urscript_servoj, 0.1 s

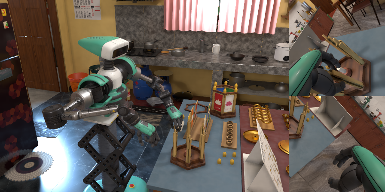R joints 101 104 -88 122 92 -63 3, 397 -401 331, 0 0 -100, 96 26 0, 34, tips 15 22 124, 24 71 125, 6 71 125, -10 40 66, -21 39 60. L joints 52 41 -66 119 38 -62 26, 446 9 189, 15 -1 -99, -70 71 -11, 36, tips 16 -22 124, 23 -73 126, 5 -73 126, -10 -41 66, -22 -39 60. Torso joints 315. Base. Camera 713 -1379 1031, -29 87 -40, 95 31 -2
servoj([1.7626, 1.8215, -1.5312, 2.1243, 1.6021, -1.0912, 0.0457]) # right
rq_move(165) # right
set_thumb([0.015, 0.022, 0.124]) # right
set_index([0.024, 0.071, 0.125]) # right
set_middle([0.006, 0.071, 0.125]) # right
set_ring([-0.010, 0.040, 0.066]) # right
set_little([-0.021, 0.039, 0.060]) # right
servoj([0.9094, 0.7085, -1.1434, 2.0771, 0.6662, -1.0875, 0.4536]) # left
rq_move(160) # left
set_thumb([0.016, -0.022, 0.124]) # left
set_index([0.023, -0.073, 0.126]) # left
set_middle([0.005, -0.073, 0.126]) # left
set_ring([-0.010, -0.041, 0.066]) # left
set_little([-0.022, -0.039, 0.060]) # left
set_torso([0.315])
set_base([0.000, 0.000, 0.0000])

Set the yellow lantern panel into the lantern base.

rq_move(163) # right
set_little([-0.021, 0.039, 0.059]) # right
rq_move(161) # left
set_thumb([0.015, -0.022, 0.124]) # left
set_index([0.023, -0.072, 0.126]) # left
set_middle([0.006, -0.072, 0.125]) # left
set_little([-0.021, -0.039, 0.059]) # left
set_base([0.000, 0.000, 0.0001])
